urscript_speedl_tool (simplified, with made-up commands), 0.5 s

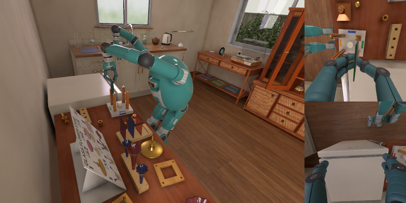R -310 407 1495, 0 100 0, 51 0 -86, 126, tips 0 -75 146, 12 74 147, -12 74 147. L -261 470 1058, 9 100 4, -89 10 -45, 0, tips 0 8 144, 12 -6 146, -12 -6 146. Base. Camera 737, 4 51 86, 100 -8 0

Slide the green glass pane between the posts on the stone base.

right: speedl(in_tool([0.000, 0.000, 0.000, 0.00, 0.00, 0.00]), a=5)
right: rq_move(0)
right: set_thumb([0.000, 0.000, 0.000])
right: set_index([0.000, 0.000, 0.000])
right: set_middle([0.000, 0.000, 0.000])
left: speedl(in_tool([-0.001, 0.018, 0.161, 0.00, 0.00, 0.00]), a=5)
left: rq_move(255)
left: set_thumb([0.000, 0.000, 0.000])
left: set_index([0.000, 0.000, 0.000])
left: set_middle([0.000, 0.000, 0.000])
set_base([0.000, 0.000, 0.000])
